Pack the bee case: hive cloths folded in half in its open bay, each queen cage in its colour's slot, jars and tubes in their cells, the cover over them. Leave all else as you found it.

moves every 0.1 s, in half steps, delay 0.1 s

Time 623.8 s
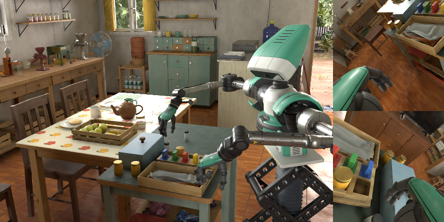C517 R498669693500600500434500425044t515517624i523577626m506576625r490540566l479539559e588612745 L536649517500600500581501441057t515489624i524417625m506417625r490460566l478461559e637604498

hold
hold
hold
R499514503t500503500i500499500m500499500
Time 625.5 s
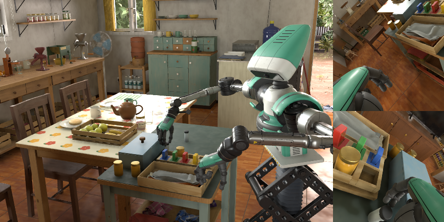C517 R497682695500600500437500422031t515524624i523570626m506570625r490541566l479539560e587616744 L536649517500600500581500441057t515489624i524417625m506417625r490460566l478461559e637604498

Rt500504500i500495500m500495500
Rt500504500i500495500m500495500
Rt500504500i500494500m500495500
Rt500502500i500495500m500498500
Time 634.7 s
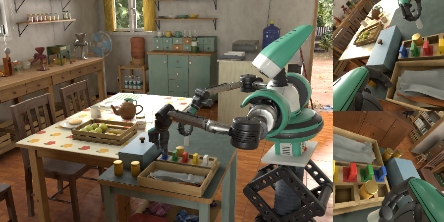C517 R527664679500600500410500457019t515529625i524562626m507564625r490543556l478542551e618611741 L492649594500600500533500405057t515489624i524417625m506417625r490460566l478461559e564604520

R570500442502520499500e506488504
R563502436500518500500e494490496
R558502432500516500500e485496492
R555506434499516498500e474502484
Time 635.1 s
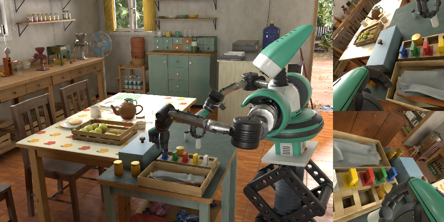C517 R542664667499600500405499469019t515529625i524562626m507564625r490543556l478542551e618609741 L492649594500600500533500405057t515489624i524417625m506417625r490460566l478461559e564604520

R545502441499516498500t502513496m499492497
R536506447499514498500
R525508455500512500500
R517510461500508500500
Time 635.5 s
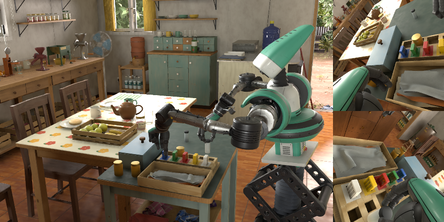C517 R550665655500600500402500480019t516529624i523563626m506564625r490543556l478542551e611610736 L492649594500600500533500405057t515489624i524417625m506417625r490460566l478461559e564603520

R509510469500504500500
R506510475500504500500
R502508486
hold
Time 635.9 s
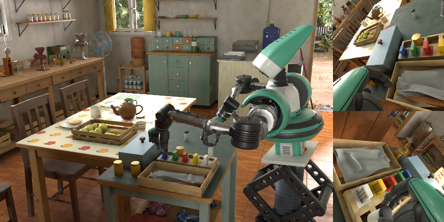C517 R552667649500600500401500484019t517529624i523563626m506564625r490543556l478542551e607612733 L492649594500600500533500405057t515489624i524417625m506417625r490460566l478461559e564603520

hold
hold
R501504502499500503500
R501508502498500505500
R503512501497500504500t499513497i499494498
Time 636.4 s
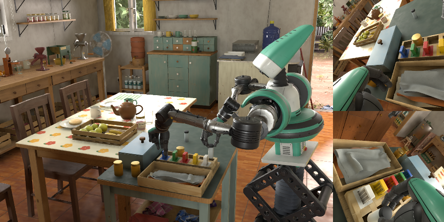C517 R552668648499600500401499484019t517529624i523563626m506564625r490543556l478542551e608613733 L492649594500600500533500405057t515489624i524417625m506417625r490460566l478461559e564603520

R501512502
R500512500
R500510500
R501510497
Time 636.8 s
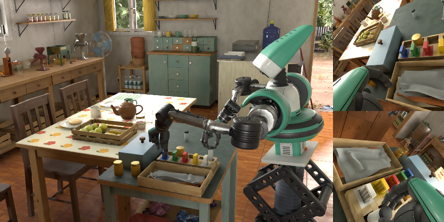C517 R552670649498600499401498484019t515529625i523562625m506564625r490543556l478542551e608614733 L492649594500600500533500405057t515489624i524417625m506417625r490460566l478461559e564603520

R500508500
R500506500
hold
hold
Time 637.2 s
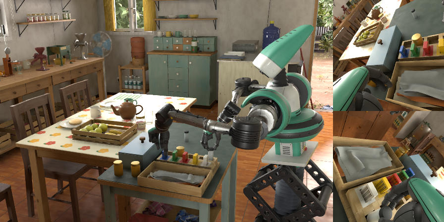C517 R552672648498600499401498484019t515529625i523562625m506564625r490543556l478542551e608615733 L492649594500600500533500405057t515489624i524417625m506417625r490460566l478461559e564603520

R500498500
R500500500
R500506500e497496499
R500512500
R500516500
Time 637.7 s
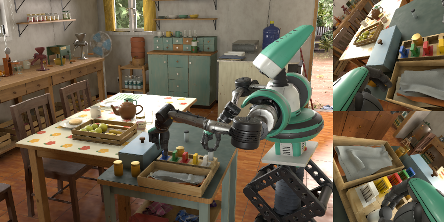C517 R552673648498600499401498484019t515529625i523562625m506564625r490543556l478542551e608615733 L492649594500600500533500405057t515489624i524417625m506417625r490460566l478461559e564604520

R500518500
R500520500
R500516500
R500510500
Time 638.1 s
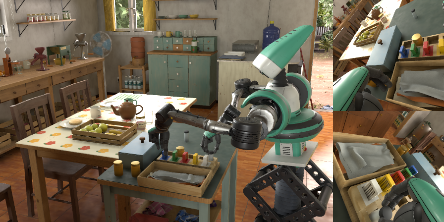C517 R552677648498600499401498484019t515529625i523562625m506564625r490543556l478542551e608617733 L492648594500600500533501405057t515489624i524417625m506417625r490460566l478461559e564604520

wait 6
Rt500510497i499496499m500494498
Rt500503499i500499499m500498499
Rt500499500i500501500m500501500
Rt500499500i500501500
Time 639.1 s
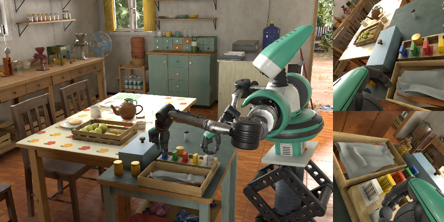C517 R552677648498600499401497484021t516527624i524563625m506564625r490543556l478542551e608617733 L492649594500600500533501405057t515489624i524417625m506417625r490460566l478461559e564604520

Rt500498500i500502500m500502500
Rt500498500i500503500m500503500
Rt500496500i500504500m500504500
Rt500498500i500504500r500499502l500499501
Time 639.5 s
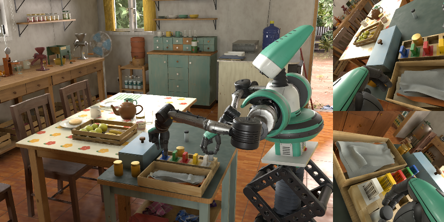C517 R552678648498600499401498484027t515525625i524566625m506567625r490543556l478542551e608618733 L492649594500600500533500405057t515489624i524417625m506417625r490460566l478461559e564604520

Rt500499500r500499504l500499503
Rt500501500l501498506
Rt500498500i500503500m500502500r500499506
Ri500504500m500503500l500499502
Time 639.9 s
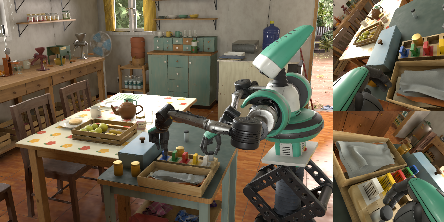C517 R552678648498600499401498484030t515524624i524569625m506569625r490541561l479540556e608618733 L492649594500600500533500405057t515489624i524417625m506417625r490460566l478461559e564604520

Ri500503500r500499505l500500502
Rr500499503
Rr500500502
Rr500500501l500500502
hold
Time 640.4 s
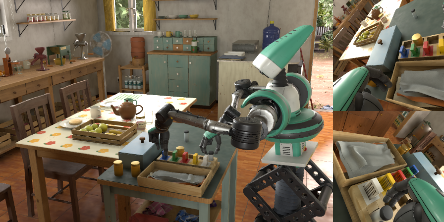C517 R552678648498600499401498484035t515522624i524572625m506572625r490540566l478539559e608618733 L492649594500600500533500405057t515489624i524417625m506417625r490460566l478461559e564604520

hold
R501484502l501500501
R501470502
R500462500
R498462505t500498500i500502500m500502500
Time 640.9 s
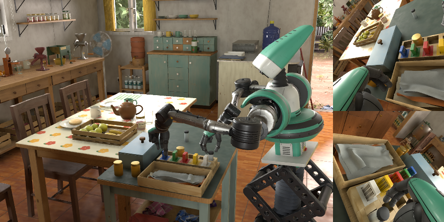C517 R552673649498600499401498484035t515522624i524572625m506572625r490540566l479539559e608615733 L492649594500600500533500405057t515489624i524417625m506417625r490460566l478461559e564604520

R493458532501500497500e520468519
R489460559t500498500i500502500
R483470579501500497500
R481486589501498497500
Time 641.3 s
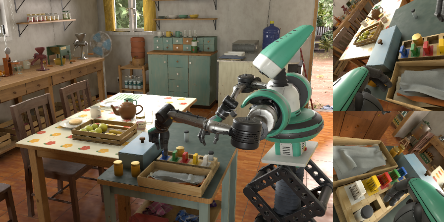C517 R550665659499600499401499484039t515520624i524574625m506574625r490540566l479539559e615610739 L492649594500600501533501405057t515489624i524417625m506417625r490460566l478461559e564604520

R476494594
R476498596t500499500m500501500
R473500600e555492527
R472500603502498499500
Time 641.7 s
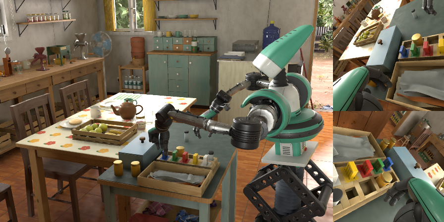C517 R545665679500600500401500483040t515519624i524574625m506575625r490540566l479539559e627609746 L492649594500600501533501405057t515489624i524417625m506417625r490460566l478461559e564604520

R471498605
R471498605500498500500t500499500i500501500
R470500603
R470500599
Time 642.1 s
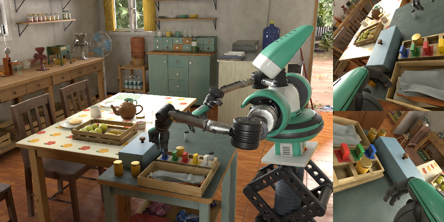C517 R539665700500600500402500481041t515519624i524575625m506575625r490540566l479539559e636609749 L492649594500600500533501405057t515489624i524417625m506417625r490460566l478461559e564604520

R471500592500498500500
R472498585e505498502
R475500577e500496500
R478500569t500499500i500501500m500501500
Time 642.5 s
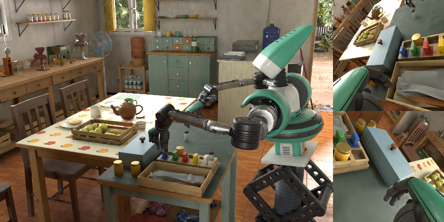C517 R533665718500600499402500481041t515519624i524575625m506575625r490540566l479539559e637609749 L492649594500600500533500405057t515489624i524417625m506417625r490460566l478461559e564604520

R481502558
R482504551
R484510545
R486512540
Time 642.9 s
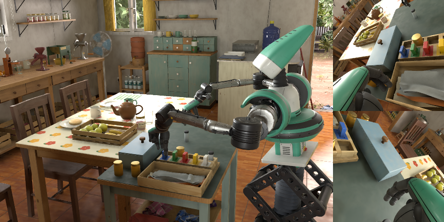C517 R530666730500600500402500481043t515518624i524576625m506576625r490540566l479539559e636611749 L492649594500600500533500405057t515489624i524417625m506417625r490460566l478461559e564604520

R488514535
R489516532
R490516529500498500500
R491514522
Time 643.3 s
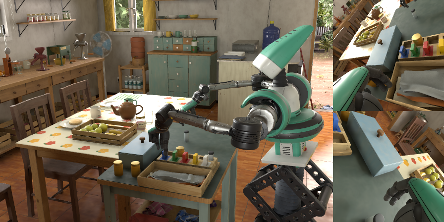C517 R527669737500600500402500480043t515518624i524576625m506576625r490540566l479539559e634613748 L492649594500600500533500405057t515489624i524417625m506417625r490460566l478461559e564604520

R494510512
hold
hold
hold
R504512503t500501500i500499500m500499500
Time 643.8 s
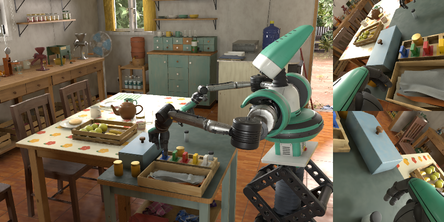C517 R526671738500600500402500480043t515518624i524576625m506576625r490540566l479539559e633614748 L492649594500600500533500405057t515489624i524417625m506417625r490460566l478461559e564604520

R504528505
R504538503
R500540500
R500538500e496508497
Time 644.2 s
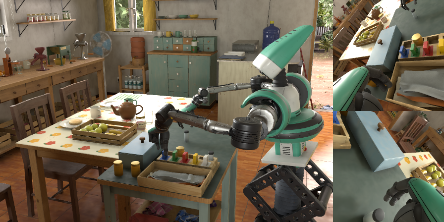C517 R527676739500600500402500480041t515519624i524575625m506575625r490540566l479539559e633617748 L492649594500600500533500405057t515489624i524417625m506417625r490460566l478461559e564604520

R500534500
R500520500
hold
hold
